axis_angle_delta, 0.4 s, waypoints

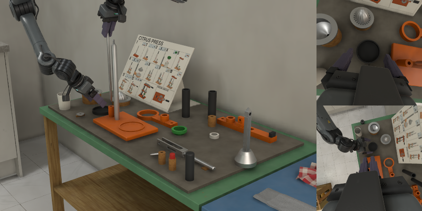R 335 71 1148, 0 50 -87, 100 0 0, 10. L 333 181 840, 64 0 -77, 0 -100 0, 94. Base. Camera -576 -1463 1467, 57 75 -33, 80 -61 -1

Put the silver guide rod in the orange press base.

right position: -0.1 0.0 -0.5; rotation: 0.73 0.68 0.11 0.2; gripper: 0.0
left position: 0.0 0.0 0.0
base: 0.0 0.0 0.0
